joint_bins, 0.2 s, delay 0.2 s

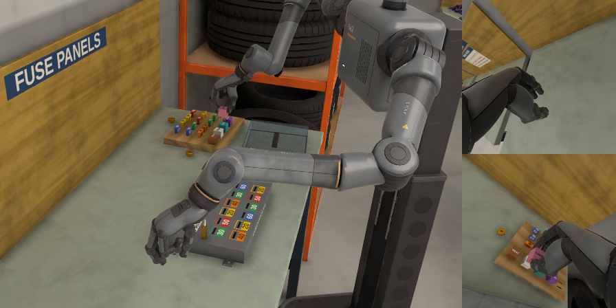R joints 51 104 -102 134 9 -49 117, 423 -373 148, 0 0 -100, 89 -46 0, 23, tips 17 27 123, 25 67 125, 6 67 124, -13 42 57. L joints 27 52 -24 80 40 -58 29, 667 436 168, -1 1 -100, -98 -17 1, 30, tips 17 -24 124, 26 -70 125, 6 -70 124, -13 -40 67. Torso joints 803. Base. Camera 740 1327 872, -18 -87 -46, -98 18 5

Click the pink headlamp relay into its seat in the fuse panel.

138 99 133 127 143 102 131 23 128 128 128 128 128 128 128 128 128 128 128 128 128 128 128 128 128 128 128 81 128 128 128 128 128 128 128 128 128 128 128 128 128 128 128 128
